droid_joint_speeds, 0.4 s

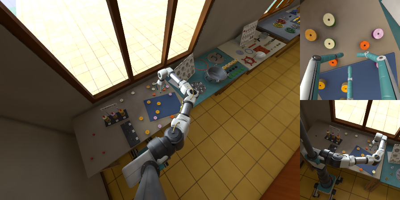R joints 64 66 -68 63 -99 83 -30, 549 -535 58, 0 0 -100, -89 -45 0, 50, tips 0 -32 200, 27 16 200, -27 16 200. Torso joints 447. Base. Camera 35 -48 1093, 40 -26 -88, -55 -83 0

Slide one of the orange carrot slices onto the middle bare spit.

[0.04, -0.02, 0.04, -0.41, 0.01, 0.00, -0.23, 0.71, 0.000, 0.000, 0.000, 0.000, 0.000, 0.000, 0.000, 0.000, 0.000, 0.000, 0.000, 0.000, 0.000]
